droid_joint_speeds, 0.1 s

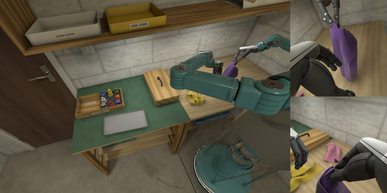R joints 56 51 -52 111 82 -52 39, 468 -107 1055, -24 60 -77, 93 36 -1, 0, tips 13 42 125, 17 54 126, 2 47 126. L joints 84 43 -91 106 100 -43 6, 422 52 1008, -32 -24 -92, -57 82 -2, 59, tips 15 -10 125, 21 -84 125, 4 -84 126. Torso joints 361. Base. Camera -122 687 1609, 65 -14 -75, -28 -96 -6

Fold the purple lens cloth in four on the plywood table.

[0.22, 0.03, -0.02, 0.31, -0.51, -0.29, 0.60, 1.00, 0.000, 0.000, 0.000, 0.000, 0.000, 0.000, 0.000, 0.000, 0.000, -0.23, 0.08, 0.10, -0.17, 0.32, 0.08, 0.00, 0.38, 0.000, 0.000, 0.000, 0.000, 0.000, 0.000, 0.000, 0.000, 0.000, 0.000, 0.000, 0.000, 0.00]
